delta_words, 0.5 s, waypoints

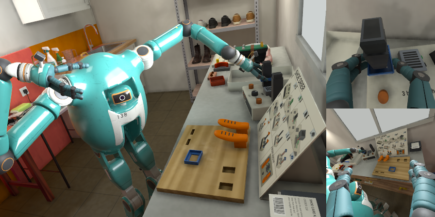R -312 199 731, 91 37 16, 3 34 -94, 126, tips 0 -75 146, 12 74 147, -12 74 147. L 443 506 1197, 74 66 -10, -24 11 -97, 52, tips 0 35 146, 12 -32 147, -12 -35 147. Base. Camera 644, -9 44 89, 98 20 0

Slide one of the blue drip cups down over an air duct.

R up 1 L right 1 down 41 tipaway 0 close 3t500498500i500500500m500503500 B500500500
